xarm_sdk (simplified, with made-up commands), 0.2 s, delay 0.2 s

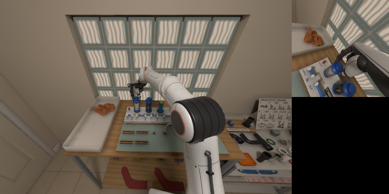R 683 382 199, 1 1 -100, 77 64 2, 4, tips 0 50 176, 40 87 178, 9 63 98, -14 59 88, -31 57 80. Base. Camera 28 175 697, 80 15 -58, 19 -98 0
arm.set_servo_cartesian([682.7, 382.4, 199.2, 179.0, -0.1, 129.7])
arm.set_gripper_position(23)
arm.move_thumb(0.5, 49.9, 176.5)
arm.move_index(39.8, 86.7, 178.0)
arm.move_middle(9.1, 63.2, 98.5)
arm.move_ring(-14.2, 59.0, 87.9)
arm.move_little(-30.8, 57.4, 79.8)
base.move(0.0, 0.0, 0.0)

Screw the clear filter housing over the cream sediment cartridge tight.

arm.set_servo_cartesian([682.7, 382.3, 199.1, 179.0, -0.1, 129.7])
arm.set_gripper_position(11)
arm.move_thumb(18.3, 51.0, 175.0)
arm.move_index(27.6, 85.4, 176.2)
arm.move_ring(-14.3, 59.2, 87.6)
arm.move_little(-30.3, 57.3, 79.8)
base.move(0.0, -0.1, 0.0)
